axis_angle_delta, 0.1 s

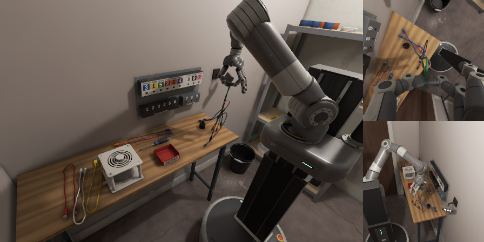R -49 -452 1192, 4 5 -100, -45 89 3, 0, tips 0 -8 155, 30 94 177, 0 13 157, -30 94 177. Base. Camera 784 146 1562, -53 -64 -55, -80 60 7

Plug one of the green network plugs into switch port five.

position: 0.5 -0.2 0.2; rotation: 0.00 0.00 1.00 6.5; gripper: 0.0; thumb: 0.0 1.7 -1.1; index: 0.0 0.0 0.0; middle: 0.0 -2.9 -1.8; ring: 0.0 0.0 0.0
base: 0.0 0.0 0.0
